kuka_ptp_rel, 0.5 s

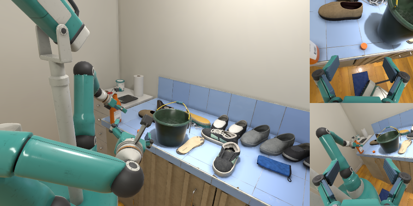R joints 5 -15 127 67 83 93, 291 -79 436, 4 100 -7, 90 -7 -42, 96. L joints 90 -7 123 70 46 74, 216 597 201, 67 31 -67, 53 -83 15, 96. Torso joints 558. Camera 296 -619 744, 11 92 -37, 99 -10 5

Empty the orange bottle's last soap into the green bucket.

R: PTP_REL {A1 0.11, A2 0.01, A3 -0.01, A4 -0.02, A5 0.10, A6 -0.04}
L: PTP_REL {A1 13.87, A2 13.76, A3 -3.89, A4 20.39, A5 8.08, A6 -23.05}
